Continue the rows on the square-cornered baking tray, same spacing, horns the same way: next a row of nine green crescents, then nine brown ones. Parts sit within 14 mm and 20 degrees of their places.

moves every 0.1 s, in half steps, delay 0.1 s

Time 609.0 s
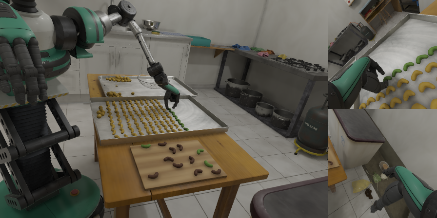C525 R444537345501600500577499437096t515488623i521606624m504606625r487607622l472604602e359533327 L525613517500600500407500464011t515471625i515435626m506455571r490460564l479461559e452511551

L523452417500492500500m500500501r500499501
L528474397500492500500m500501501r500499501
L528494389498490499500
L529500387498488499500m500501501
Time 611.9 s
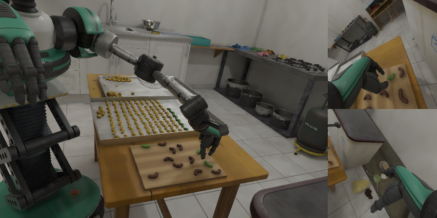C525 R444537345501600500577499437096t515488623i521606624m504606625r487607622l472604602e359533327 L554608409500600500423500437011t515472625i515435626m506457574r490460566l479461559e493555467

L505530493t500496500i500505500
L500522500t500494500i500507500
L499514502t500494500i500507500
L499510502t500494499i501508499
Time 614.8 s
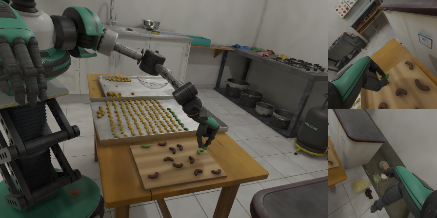C525 R444537345501600500577499437096t515488623i521606624m504606625r487607622l472604602e359533327 L551604420500600500405500470000t515465625i516445626m506457566r490459560l479460554e495554492

L486498552500544500500
L486498552500542500500
L485500554501542503500
L485500554501542503500
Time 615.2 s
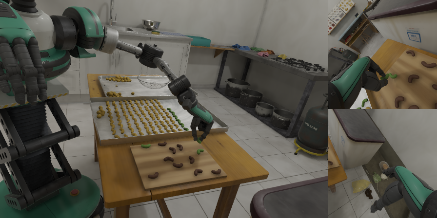C525 R444537345501600500577499437096t515488623i521606624m504606625r487607622l472604602e359533327 L549604429501600500400501496000t515465625i516445626m506457566r490459560l479460554e492550511

L486500552499542502500
L486498552499542502500
L486498552499542502500
L485500554500542500500
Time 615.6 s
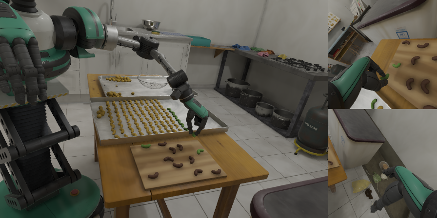C525 R444537345501600500577499437096t515488623i521606624m504606625r487607622l472604602e359533327 L546604440500600500403500525000t515465625i516445626m506457566r490459560l479460554e486543525

L485500554500542500500
L485500554499542502500
L485500554499542502500
L483502553501542503500
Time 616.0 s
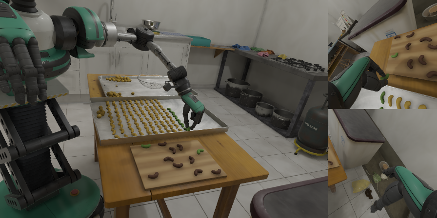C525 R444537345501600500577499437096t515488623i521606624m504606625r487607622l472604602e359533327 L542604452501600500417500556000t515465625i516445626m506457566r490459560l479460554e479535536

L483502553501542503500
L486500552499544502500
L485500554499544502500
L485500554499542502500
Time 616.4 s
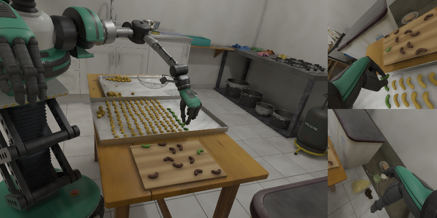C525 R444537345501600500577499437096t515488623i521606624m504606625r487607622l472604602e359533327 L539604463500600500437500578000t515465625i516445626m506457566r490459560l479460554e473529542

L485500554501542503500
L484500552501544503500e483500513
L484500552499544502500
L485498550499544502500
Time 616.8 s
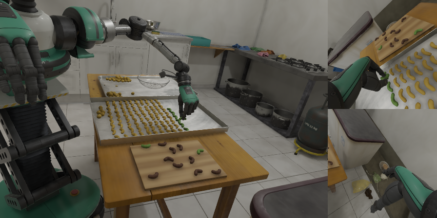C525 R444537345501600500577499437096t515488623i521606624m504606625r487607622l472604602e359533327 L536604473500600501462499593000t515465625i516445626m506457566r490459560l479460554e469526545

L486498552499542502500
L485500554501542503500
L483500553502544501500
L484500552502544501500
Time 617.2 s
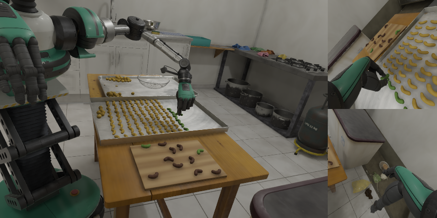C525 R444537345501600500577499437096t515488623i521606624m504606625r487607622l472604602e359533327 L533604482500600500487500599000t515465625i516445626m506457566r490459560l479460554e467527546

L484500552499542502500
L486500552499542502500
L486500552501542503500
L486500552501544503500
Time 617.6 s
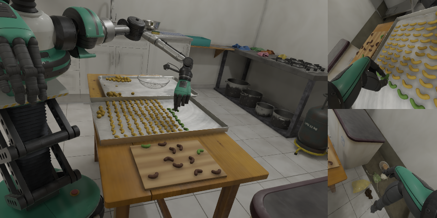C525 R444537345501600500577499437096t515488623i521606624m504606625r487607622l472604602e359533327 L530604494501600499521500598000t515465625i516445626m506457566r490459560l479460554e467527546

L484500552501544503500
L484500552502542501500
L486498552502542501500
L486498552501542503500
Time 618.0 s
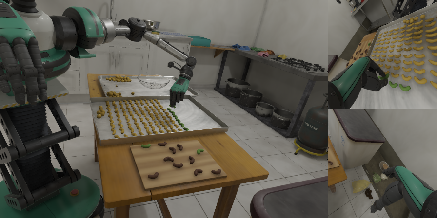C525 R444537345501600500577499437096t515488623i521606624m504606625r487607622l472604602e359533327 L527604503500600500546500589000t515465625i516445626m506457566r490459560l479460554e468528545

L486500552501542503500t502494498i501507497m500499500r499499499
L484500552501542503500
L483500553502542501500
L486504552502542501500
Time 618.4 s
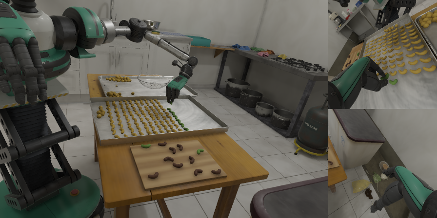C525 R444537345501600500577499437096t515488623i521606624m504606625r487607622l472604602e359533327 L524604515500600500572500569000t516465625i516446625m506456566r490458559l479460554e469528544

L487512548501538503500
L490530535501524503500
L492548523500510500500
L496548511
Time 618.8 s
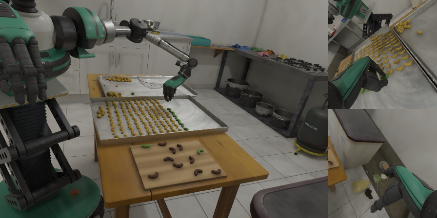C525 R444537345501600500577499437096t515488623i521606624m504606625r487607622l472604602e359533327 L521607525500600500587500549000t516466624i516446625m506456566r490458559l479460554e470529544

L499538504t501495499i501505499
L500522500t500498500i500502500
L499512497t500501500i500499500
L500502500t500501500
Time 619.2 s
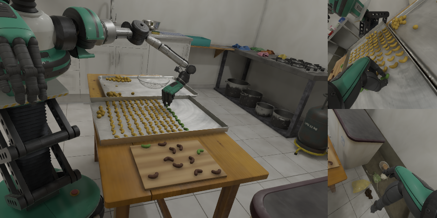C525 R444537345501600500577499437096t515488623i521606624m504606625r487607622l472604602e359533327 L521615526500600500587500549000t516466625i516445626m506456566r490458559l479460554e472531542

L502500501t500502499i500498499
Lt500502500i499497500
Lt500505500i499493500m500500501r500500501l500500501
Lt500504500m500500502r500500502l500500502
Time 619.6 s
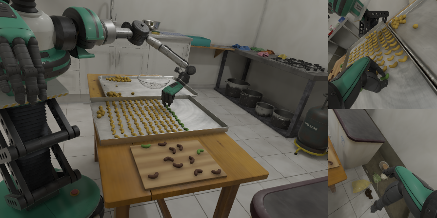C525 R444537345501600500577499437096t515488623i521606624m504606625r487607622l472604602e359533327 L521616526500600500587500549003t515468624i516443625m506456566r490458559l479460554e472531542

Lt500501500m500499503l500500503
Lm500499503r500500502
L500486500t500501500i500497500m500500502r500500502
L500464500t500501500m500500502r500500502l500500502
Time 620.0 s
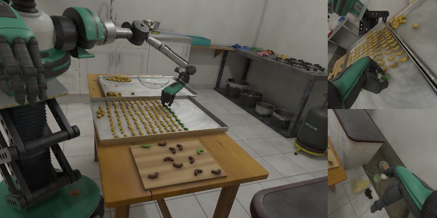C525 R444537345501600500577499437096t515488623i521606624m504606625r487607622l472604602e359533327 L521616526500600500587500549010t515471625i515437625m506455569r490458561l478460556e472531542

L496446482500494500500m500500502r500500502
L490444450500482500500r500500502
L486458421500470500500m500500502l501501501
L483478403500462500500m500501501r500500501e483496513
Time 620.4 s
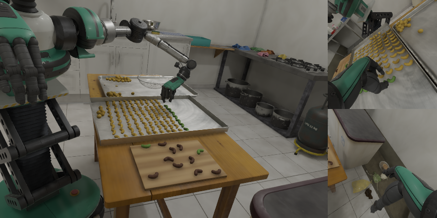C525 R444537345501600500577499437096t515488623i521606624m504606625r487607622l472604602e359533327 L520607522500600500585500553012t515472625i515435625m506455572r490458564l478460558e469528544

L482494396500458500500m500501501r500501501e486498510
L482500394498458499500m500501501l500501501
L480502395498458499500r500501501
L480500393499458497500
